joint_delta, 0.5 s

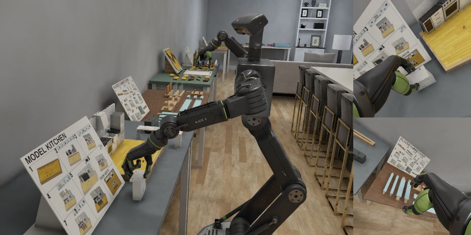R joints 114 106 -72 116 90 -95 18, 300 -497 318, 1 -1 -100, 98 -17 1, 67, tips 15 5 125, 24 88 126, 6 88 125, -10 40 66, -22 39 59. L joints 48 93 -69 83 102 -32 -12, 429 595 55, 3 0 -100, -100 -5 -3, 36, tips 15 -21 124, 24 -72 126, 6 -72 125, -10 -41 57, -22 -41 52. Torso joints 452. Base. Camera 131 1687 598, 14 -95 -28, -99 -16 4

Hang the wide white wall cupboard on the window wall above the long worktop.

R500500500500500500500501t500500500r500500500l500500500 L548482587608325371703485t502478495i499511498m500511497r499497498l500499499 B500500500
